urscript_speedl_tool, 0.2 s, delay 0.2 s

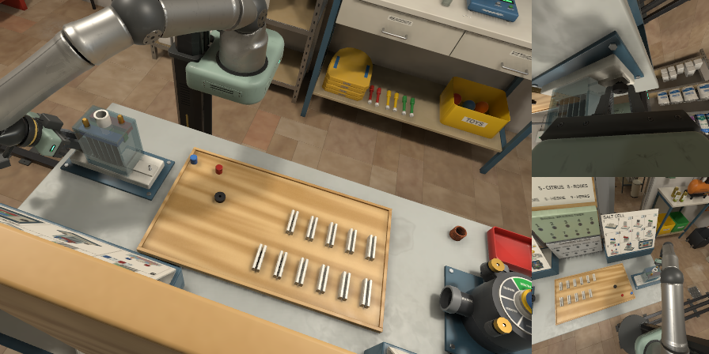R -375 699 569, 46 73 50, -74 0 68, 27. Base. Camera 757, 10 81 58, 99 -13 0

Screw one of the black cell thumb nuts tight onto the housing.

speedl(in_tool([0.000, -0.001, -0.001, 1.20, 0.03, 1.30]), a=5)
rq_move(255)
set_base([0.000, 0.000, 0.00])
